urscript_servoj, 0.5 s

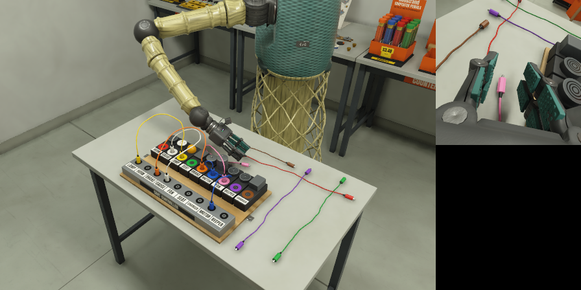R joints 73 74 72 114 149 19 -91, 624 -260 73, 33 79 -51, 93 -38 0, 42. Torso joints 810. Base. Camera 1853 -251 1034, -80 -7 -60, -8 100 -1
servoj([1.2762, 1.2956, 1.2521, 1.9834, 2.6084, 0.3368, -1.5867])
rq_move(160)
set_torso([0.810])
set_base([0.000, 0.000, 0.0000])

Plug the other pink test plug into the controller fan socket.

servoj([0.9431, 1.3083, 1.5591, 1.9558, 2.8868, 0.3489, -1.9017])
set_base([0.000, 0.000, 0.0001])
